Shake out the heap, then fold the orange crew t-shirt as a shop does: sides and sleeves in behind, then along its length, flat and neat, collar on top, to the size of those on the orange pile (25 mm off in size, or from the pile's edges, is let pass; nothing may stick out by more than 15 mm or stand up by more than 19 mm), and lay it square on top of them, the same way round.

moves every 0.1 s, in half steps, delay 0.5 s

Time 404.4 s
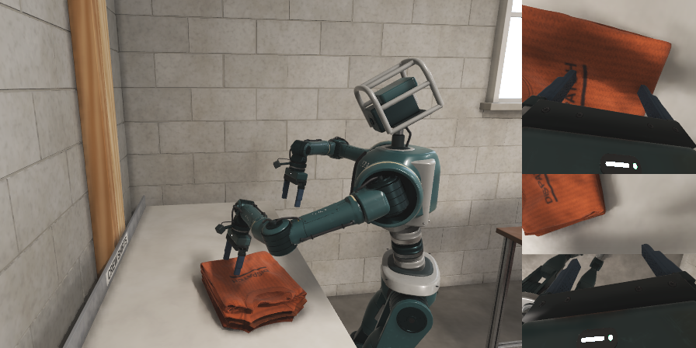C513 R528614606484598494463500593110e584569668 L472657556477597493463498593110e509601489

L487518496
L499522498
L500524500
L499524498
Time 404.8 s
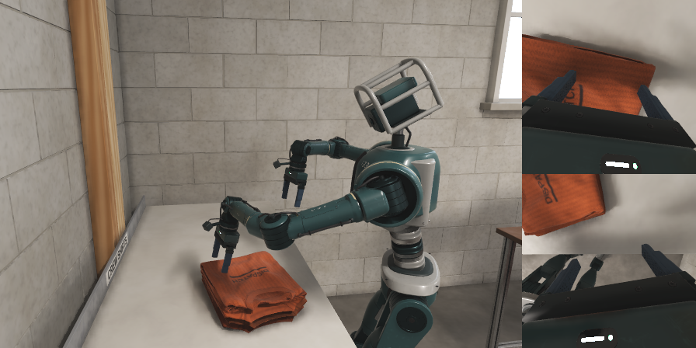C513 R527614606484598494463500593110e584569668 L460655553477597492463499593110e508597490

L501524497
L502522499
L500522500
L500514500
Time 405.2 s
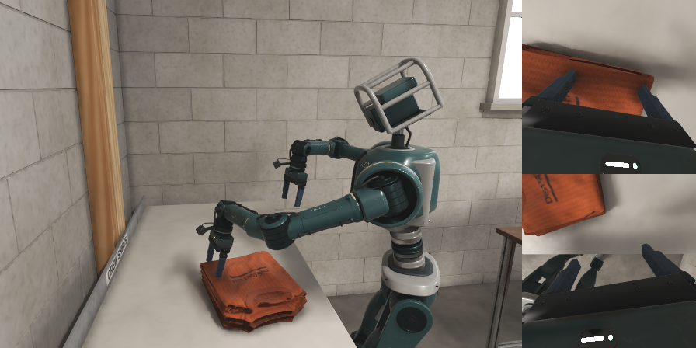C513 R528614606484598494463500593110e584569668 L456658552477597493463498593110e508598492

hold
hold
hold
L500482500
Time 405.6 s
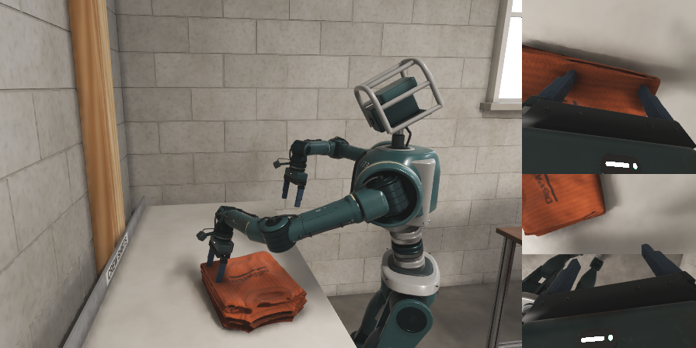C513 R528614606484598494463500593110e584569668 L457663552477597493463498593110e509600492

L500464500
L500454500e492476488
L504458494500500500493
L517472467
L534490440502500499487
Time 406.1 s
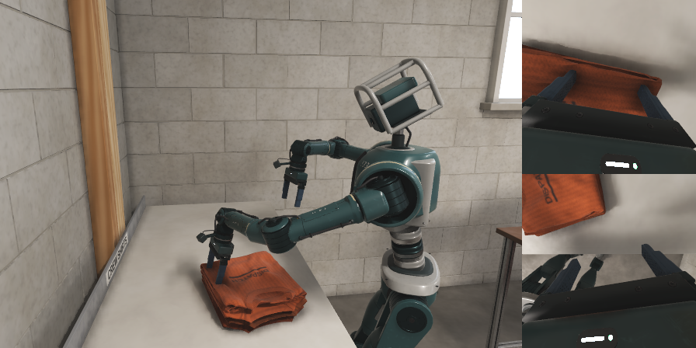C513 R528614606484598494463500593110e584569668 L457664552477597492463498593110e509600492

L543500422
L545502421500500500493
L543502422
L543502422499500498493e525490417
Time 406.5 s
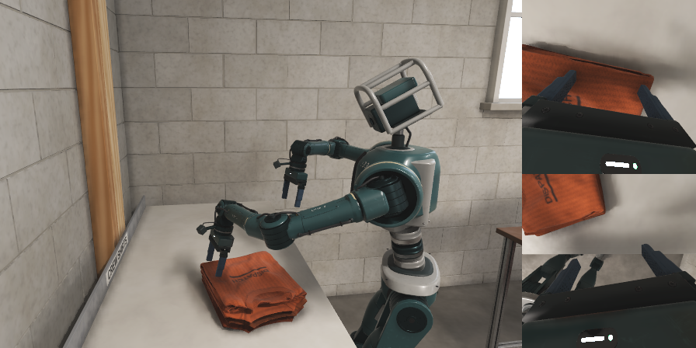C513 R528614606484598494463500593110e584569668 L457656551476597492463498593110e508597490

L545500421
L541502427
L526512455
L509520482
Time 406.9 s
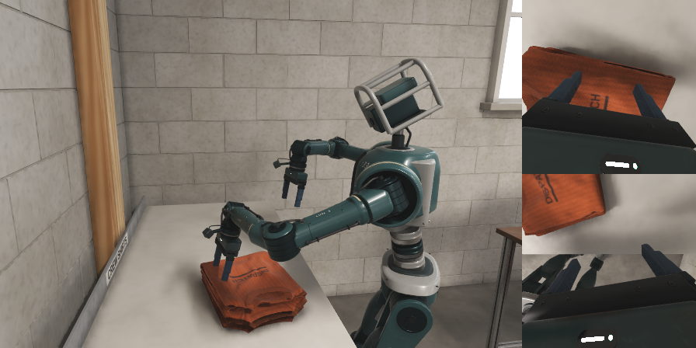C513 R527614606484598494463500593110e584569668 L465655537476597493463497593090e511597472

L501524497
L500526500
L500526500
L499524498
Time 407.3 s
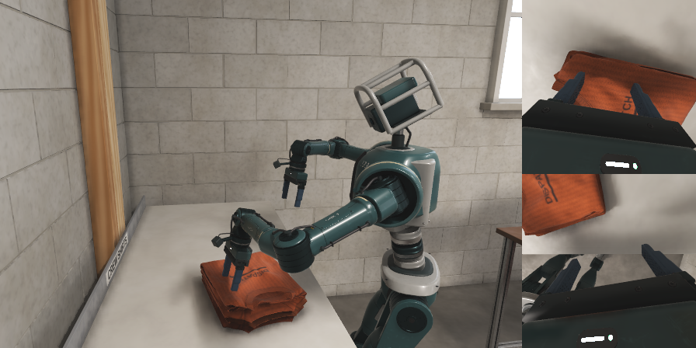C513 R528614606484598494463500593110e584569668 L474655520477597493463498593083e517595455

L501524497
L502522499
L500514500
hold
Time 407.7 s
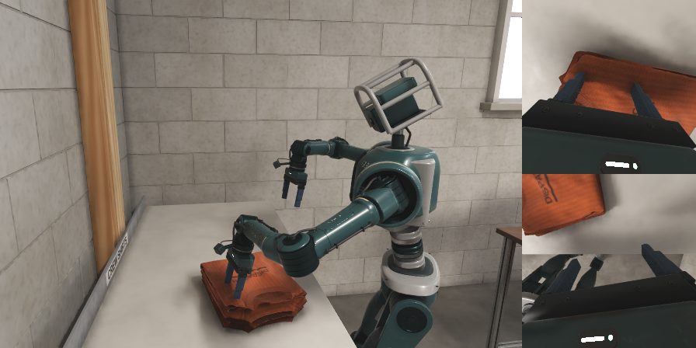C513 R527614606484598494464500593110e584569668 L475659518477597493463498593083e518597453

hold
L500484500
L500464500
L499452498
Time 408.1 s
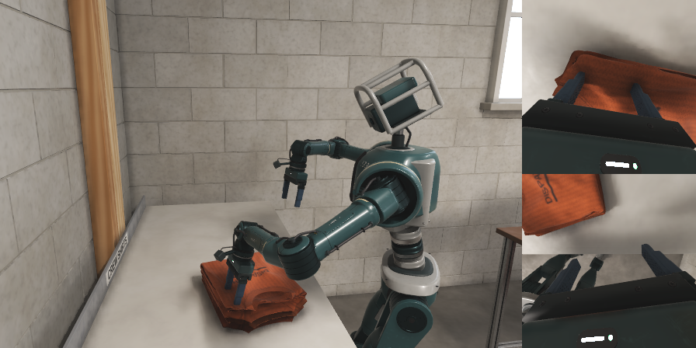C513 R528614606484598494463500593110e584569668 L475664518477597493463498593083e519599453

L503452505
L514458545e480486526
L525466584
L530470603
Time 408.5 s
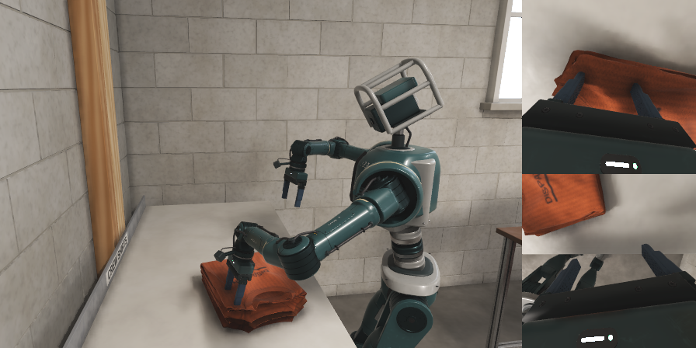C513 R528614606484598494463500593110e584569668 L475664518477597493463498593083e519599453

L529474597
L518484562
hold
hold
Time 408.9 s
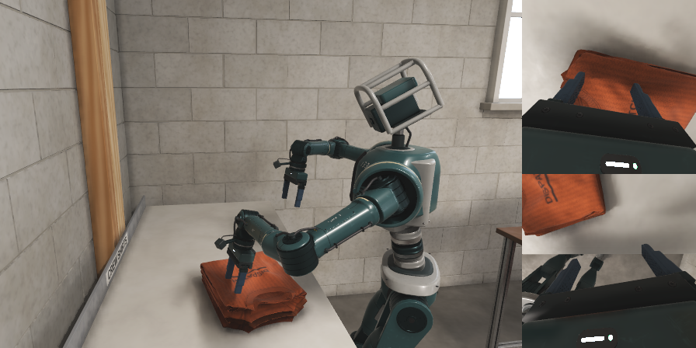C513 R528614606484598494463500593110e584569668 L476654521477597493463498593083e517596455

L499500498
L502500504500500500495
L506508521
L514516540500500500491
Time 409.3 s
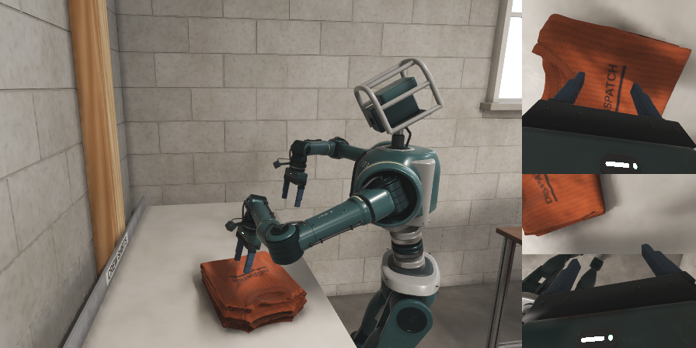C513 R528614606484598494464500593110e584569668 L482649540477597493463498593083e511597469

L519520551
L520520553500500500495
L517522552
L516522548e498508544
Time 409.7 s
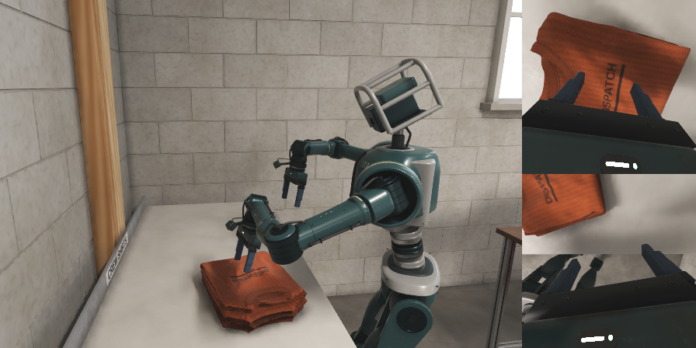C513 R527614606484598494463500593110e584569668 L482649540477597493463498593080e511597470

L510522529
L505520509
L502522499
L499522498
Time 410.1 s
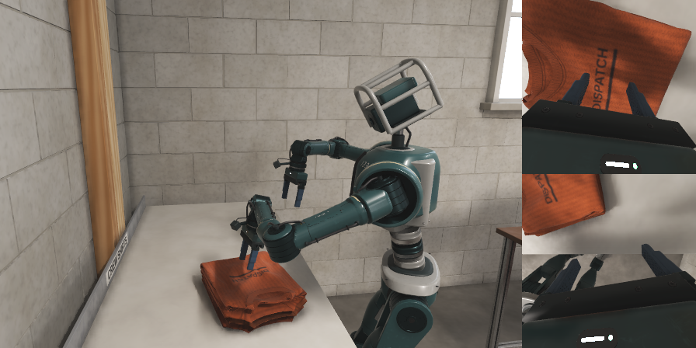C513 R528614606484598494464500593110e584569668 L486652549477597493463498593066e510600478

L500524500
L501524497
L501524497
L499520498
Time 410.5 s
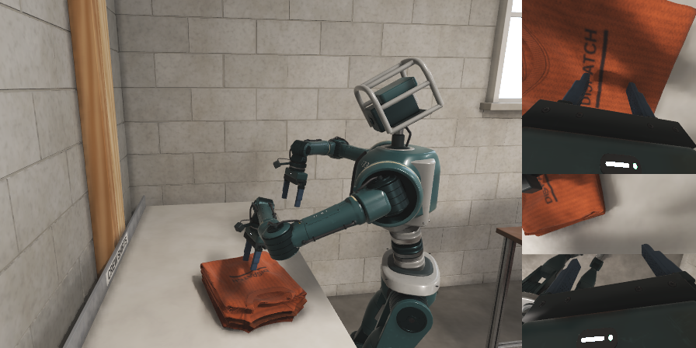C513 R528614606484598494463500593110e584569668 L488657556477597493463498593066e510602485

L500514500
hold
hold
hold
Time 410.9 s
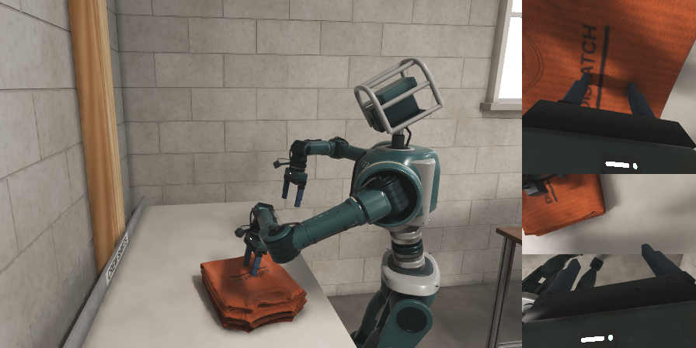C513 R528614606484598494463500593110e584569668 L488662556477597493463498593066e511604484

L500464500
R501502497500500500495 L501430497500500500506
R503504483 L499430476
R504508469500500500490 L497454450500500500509e495472451
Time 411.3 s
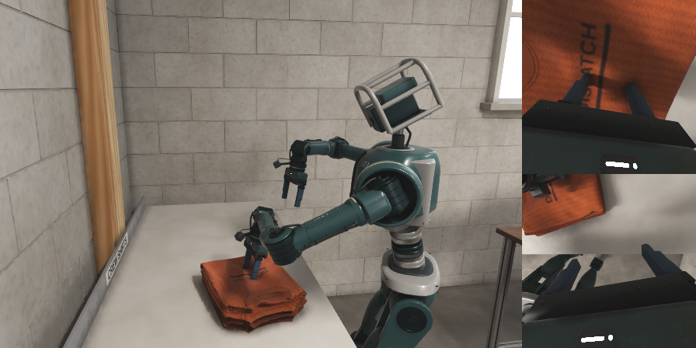C513 R528614606484598494463500593110e584569668 L488664555477597493463498593066e512605484

R503512462 L497468437
R504512464500500500494 L497468437500500500505
R505512466 L498468438
R506512463499500498495 L497466437499500498506
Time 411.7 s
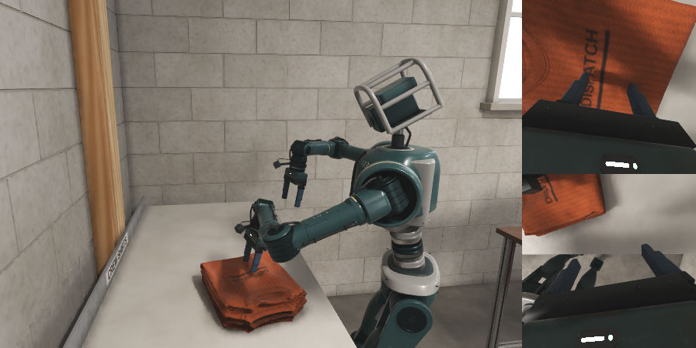C513 R528614605484598494464500593105e584569668 L488655555477597493463498593072e511603484

R505512461 L496468435
R504512460500500500494 L496468435500500500503
R502520447 L499472428
R501528432503500501495 L504474419498500501504
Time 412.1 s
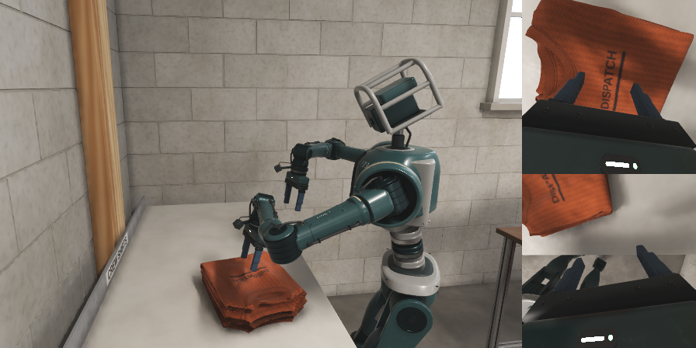C513 R529617598484598494464500593093e579570665 L487648542476597493464498593083e511598472

R499530424504500500500 L507480413
R501530423504500500494 L506480411499500498504e543466426
R502532425e446506433 L506478411
R501532423503500501495 L505476412499500498503
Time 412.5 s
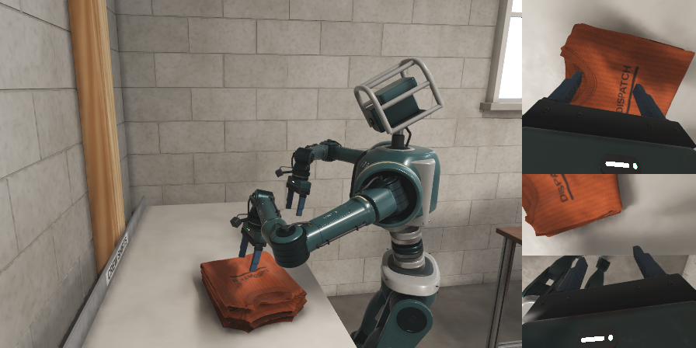C513 R529619590484599494464500593082e573571661 L487641528477597493464498593092e514594459

R499530424504500500500 L506478414
R501530423504500500494 L507478413498500501504
R502530425 L506478411
R502530425503498501495 L506478411498498501504
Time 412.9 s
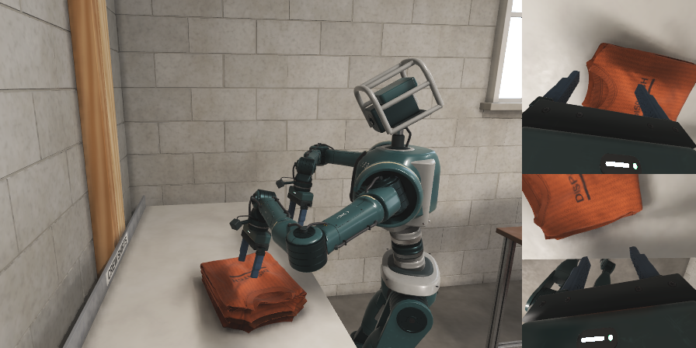C513 R530626574484599497464497593071e561573650 L487636509477597493464498593100e522588444

R500532426504498500500 L506478411499498498500
R500532426504500500493 L506480419499500498500
R498532431 L503486449
R496534435500500500492
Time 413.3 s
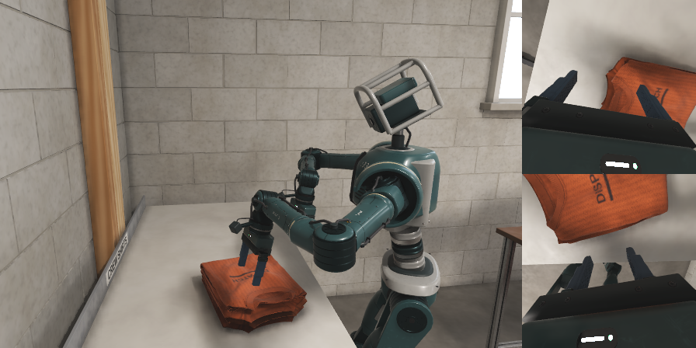C513 R530633558484599500464494593060e550575634 L489632491477597492464499593107e534581430

R494534440
R494534440498500501493 L498500501
R496534439e499516437
R498534443e502514443
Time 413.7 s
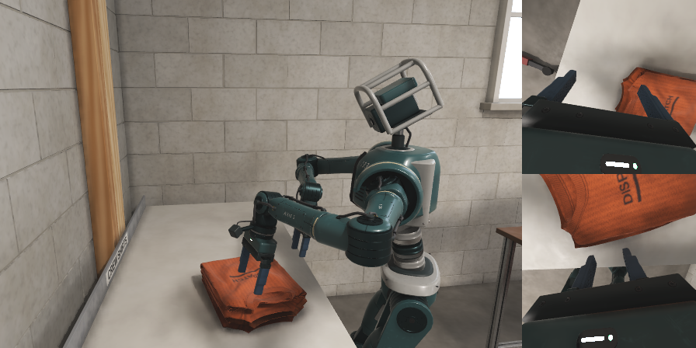C513 R530639542484599503464491593048e544579617 L490627473477597491464500593110e549573420

R498520465
R498506487
hold
R500500500
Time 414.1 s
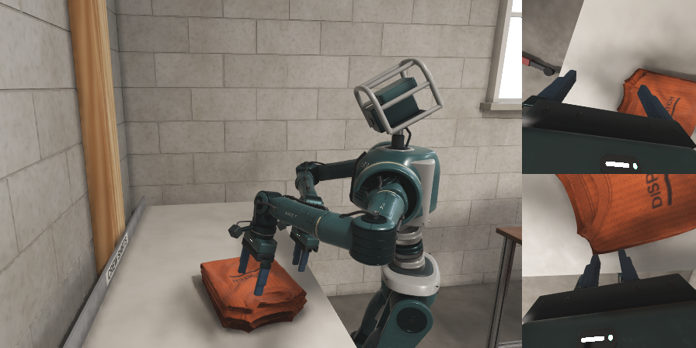C513 R528647529484599503464491593033e543584604 L489627473478597491464500593110e551572419

R500502500499500498497
R502516504494500496500
R504528507488500495496
R505534509486500494500
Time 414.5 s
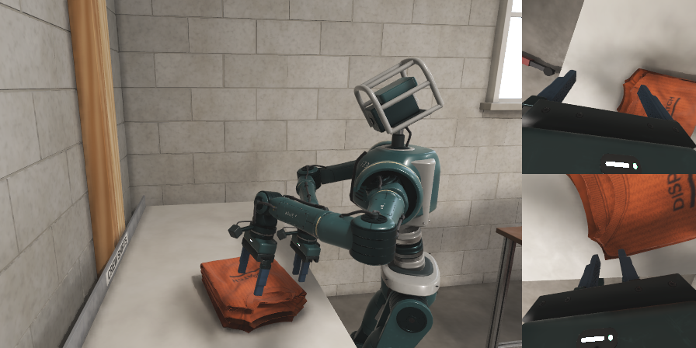C513 R528650523483599503464491593033e543586595 L489627473478597491464500593110e551572419

R505534509486500494500
R501530506490500498500
R501524502
R500520500500500500500
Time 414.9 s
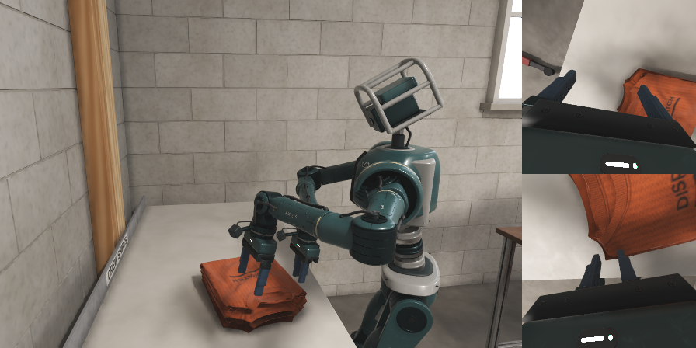C513 R528652523485599500464495593028e543587597 L490627473478597491464500593110e551572419

R500520500
R500520500
R500520500
hold
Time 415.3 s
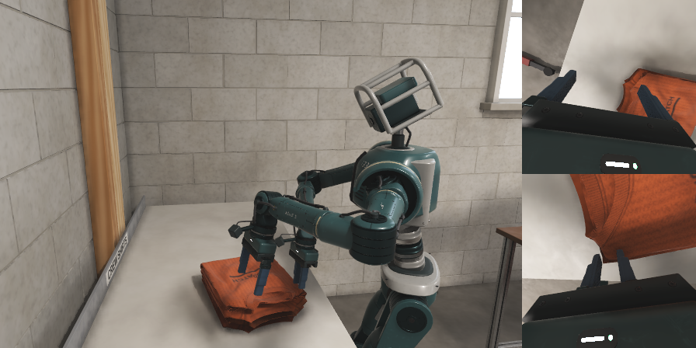C513 R529659524488599491463504593028e545593603 L489627473478597491464500593110e551572419

R500504500
hold
hold
R500502500500500500493
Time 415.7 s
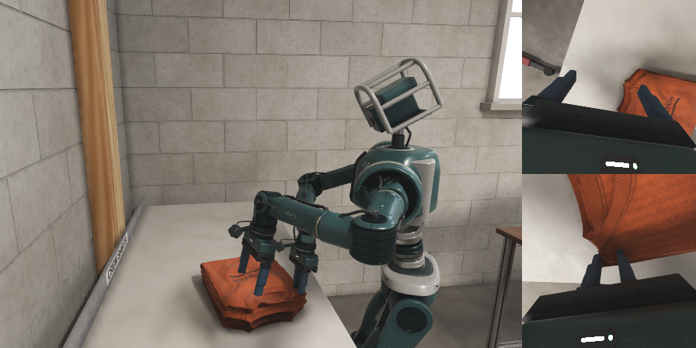C513 R529663524488599492464503593028e545595602 L489627473478597491464500593110e551572419

hold
hold
R500500500
R500500500500500500495
hold
